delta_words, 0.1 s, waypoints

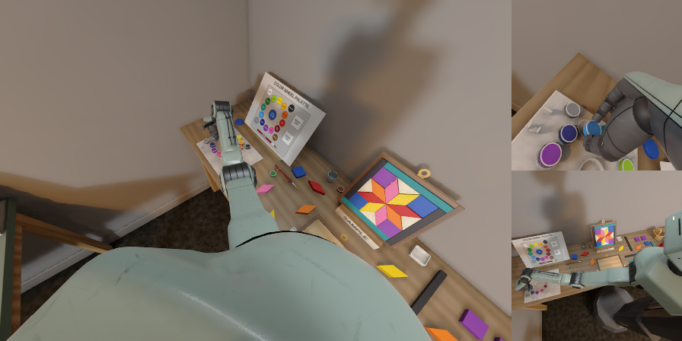R -225 704 718, 0 100 -1, -57 1 82, 13, tips 20 34 148, 21 77 150, 8 54 76, -13 52 67. Base. Camera 765, 0 82 57, 100 0 0

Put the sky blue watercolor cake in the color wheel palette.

R left 6 down 9 away 10 tipaway 1 close 13t500513497i502485496m500500500r500500501 B500500499
